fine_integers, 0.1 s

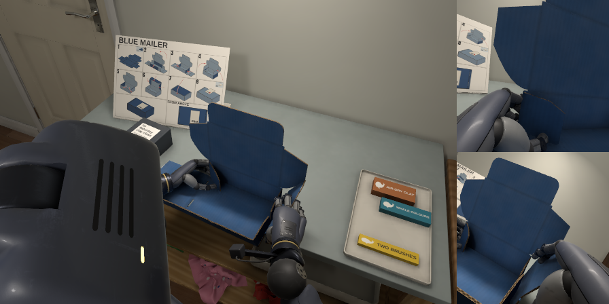R 471 -104 895, 52 27 -81, 83 5 55, 88, tips 15 -4 124, 21 99 125, 4 99 125, -18 100 122, -29 98 106. L 591 119 819, 29 -84 -46, -89 -7 -45, 33, tips 22 -28 122, 19 -80 125, 5 -72 126, -12 -69 122, -24 -72 109. Base. Camera -27 -184 1601, 67 28 -69, 40 -92 1
47124,-10379,89505,18395,21045,8454,8795,1518,-419,12446,2092,9867,12527,413,9885,12546,-1823,9955,12167,-2881,9811,10557,59146,11876,81934,15332,-18660,13818,3315,2197,-2805,12240,1914,-8000,12525,451,-7240,12555,-1243,-6943,12205,-2439,-7233,10883,0,0,0

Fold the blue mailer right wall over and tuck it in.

48616,-8881,88559,17678,22605,6102,8848,1465,-445,12398,2089,9866,12529,452,9875,12479,-1023,9755,12267,-2760,9865,10526,58715,10775,80623,15223,-18761,13552,4070,1519,-1788,12406,2088,-7485,12544,452,-7233,12558,-1277,-6858,12192,-2775,-7169,10906,-2,0,4
